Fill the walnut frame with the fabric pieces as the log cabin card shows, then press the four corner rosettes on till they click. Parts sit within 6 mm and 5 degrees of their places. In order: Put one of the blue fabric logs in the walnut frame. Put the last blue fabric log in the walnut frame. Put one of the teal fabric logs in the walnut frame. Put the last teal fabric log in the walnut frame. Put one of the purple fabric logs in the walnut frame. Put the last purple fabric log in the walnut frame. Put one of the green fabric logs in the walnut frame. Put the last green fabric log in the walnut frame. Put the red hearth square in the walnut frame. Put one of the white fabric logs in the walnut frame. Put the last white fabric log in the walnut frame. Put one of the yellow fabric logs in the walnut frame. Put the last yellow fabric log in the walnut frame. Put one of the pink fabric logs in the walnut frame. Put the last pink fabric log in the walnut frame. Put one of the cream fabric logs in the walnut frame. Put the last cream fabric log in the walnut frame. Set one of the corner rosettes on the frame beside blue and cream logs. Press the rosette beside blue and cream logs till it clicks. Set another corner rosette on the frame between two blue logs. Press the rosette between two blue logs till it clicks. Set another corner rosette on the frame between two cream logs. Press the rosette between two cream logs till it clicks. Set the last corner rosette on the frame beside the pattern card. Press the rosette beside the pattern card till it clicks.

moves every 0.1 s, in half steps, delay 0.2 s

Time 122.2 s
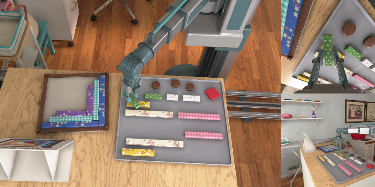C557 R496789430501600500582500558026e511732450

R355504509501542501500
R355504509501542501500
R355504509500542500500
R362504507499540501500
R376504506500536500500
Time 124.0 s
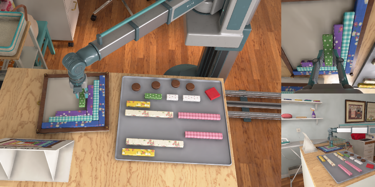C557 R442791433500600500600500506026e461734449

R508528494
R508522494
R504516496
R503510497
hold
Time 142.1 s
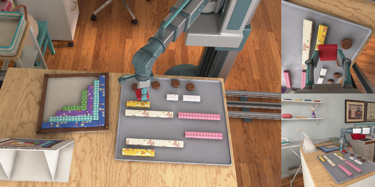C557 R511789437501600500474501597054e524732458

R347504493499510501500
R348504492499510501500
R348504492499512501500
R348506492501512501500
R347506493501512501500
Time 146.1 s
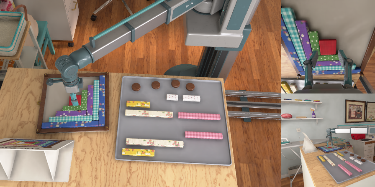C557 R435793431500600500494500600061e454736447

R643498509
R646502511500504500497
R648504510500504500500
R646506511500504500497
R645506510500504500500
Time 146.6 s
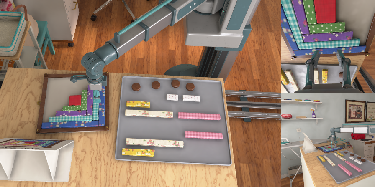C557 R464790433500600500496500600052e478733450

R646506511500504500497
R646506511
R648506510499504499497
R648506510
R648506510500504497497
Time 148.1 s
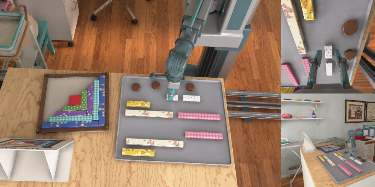C557 R545793439499600500504500600038e554735462

hold
hold
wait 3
R500516500
R500530500
R500536500
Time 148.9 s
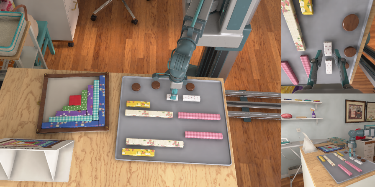C557 R548793439500600500504500600035e556736462

R500528500
R501516501
hold
hold
hold
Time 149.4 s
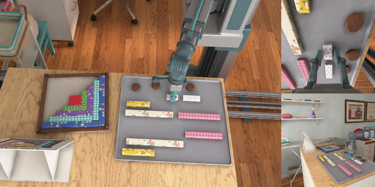C557 R548798439500600500504500600035e556740462

R500500500500500500486
hold
hold
hold
hold
hold
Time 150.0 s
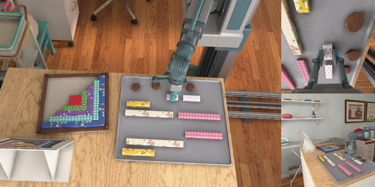C557 R548798439500600500504500600027e556740462

R500490500500500500490
R499468499500500500490
R480448501500500500490
R448434501500498500500
R408440503
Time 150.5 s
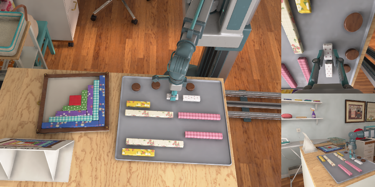C557 R548796439500600500504500600026e556739462

R377460505500496500500
R359482504
R352498506
R347504505500496503500
R347506505
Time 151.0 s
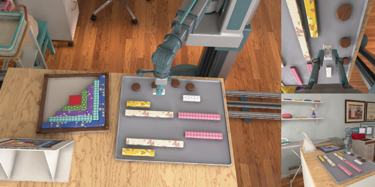C557 R531787439501600500502500600026e542731462

R347506505500496503500
R349506506501496501500
R347506507501496501500
R346506506500496500500
R347508505500496500500
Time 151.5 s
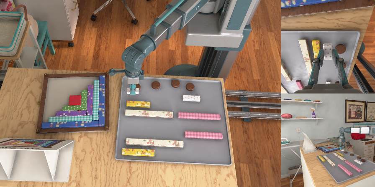C557 R500788440500600500500500600026e515731460

R347508505
R349508506500496503500
R349506506500496503500
R349506506
R347506505500496500500
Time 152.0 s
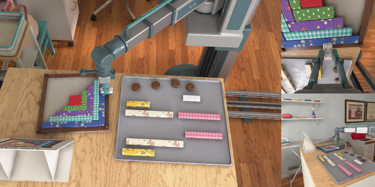C557 R467790442501600500497500600026e487733459

R354506506500496500500
R367506504
R395504505
R428504502
R460502502
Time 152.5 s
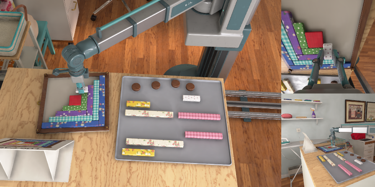C557 R438791443501600500495500600026e460734458

hold
hold
R497500500500498500500
hold
hold
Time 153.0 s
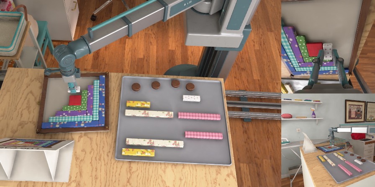C557 R431791443500600500494500600026e451734458

hold
hold
R504512498
R506522497
R508530494
R507530493
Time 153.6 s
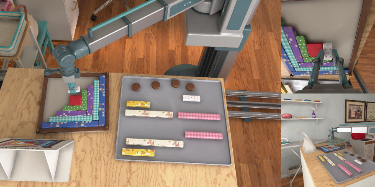C557 R431792443500600500494500600026e451734458

R505522494
R504516496
hold
hold
hold
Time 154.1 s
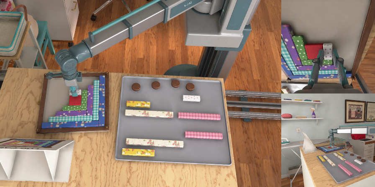C557 R432797442500600500494500600026e452739457

hold
R500500500500500500510
hold
hold
hold
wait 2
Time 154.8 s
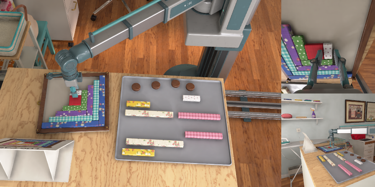C557 R432797442500600500494500600036e452739457

R503490500
R508472500
R533458500
R568454500500502500500
R605464498
R630478496500504500500
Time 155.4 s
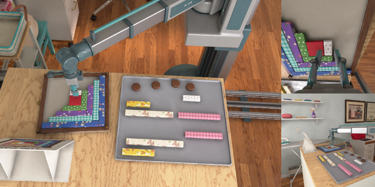C557 R435793442500600500494500600036e453736457

R641492496
R644500496
R646504497500502500500
R646504497500504500500
R646506497
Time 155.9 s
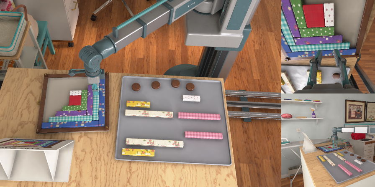C557 R461789441500600500496500600036e476732458

R646504497500504500500
R646506497
R647504496
R647504496500504497500
R647504496
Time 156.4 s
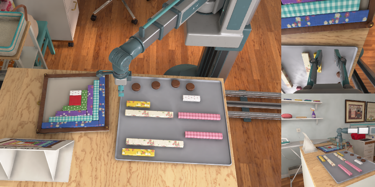C557 R490790440499600500498500600036e504733459

R646504497500504497500
R646506497
R646506497500504500500
R646504497
R646504497
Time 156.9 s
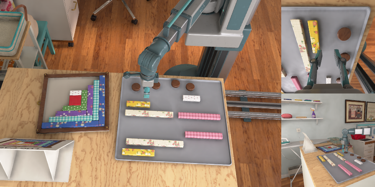C557 R519791439500600500500500600036e530734461

R646504497499502499500
R646504497499504499500
R647504496
R639504496
R624504497500502497500
